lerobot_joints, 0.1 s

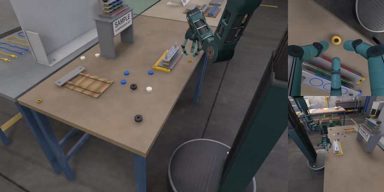R joints 49 6 104 -24 -77 -143, 301 -316 861, 0 0 -100, -5 100 0, 32, tips 0 -24 152, 21 12 153, -21 12 153. Torso joints 738. Base. Camera 62 763 1442, 35 -68 -65, -89 -45 -2
{"j1.pos": 48.5, "j2.pos": 5.7, "j3.pos": 103.9, "j4.pos": -24.1, "j5.pos": -77.1, "j6.pos": -143.0, "grip.pos": 22, "thumb_x.pos": 0.0, "thumb_y.pos": -24.4, "thumb_z.pos": 152.3, "index_x.pos": 21.4, "index_y.pos": 12.4, "index_z.pos": 152.8, "middle_x.pos": -21.1, "middle_y.pos": 12.2, "middle_z.pos": 152.5, "t1.pos": 737.9, "forward.pos": 0.0, "left.pos": 0.0, "turn_left.pos": 0.0}

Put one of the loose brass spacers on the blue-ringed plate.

{"j1.pos": 48.6, "j2.pos": 5.2, "j3.pos": 103.1, "j4.pos": -24.3, "j5.pos": -75.9, "j6.pos": -142.6, "grip.pos": 22, "thumb_x.pos": 0.0, "thumb_y.pos": -24.5, "thumb_z.pos": 152.3, "index_x.pos": 21.6, "index_y.pos": 12.4, "index_z.pos": 152.7, "middle_x.pos": -21.0, "middle_y.pos": 12.6, "middle_z.pos": 152.5, "t1.pos": 737.9, "forward.pos": 0.0, "left.pos": 0.0, "turn_left.pos": 0.0}
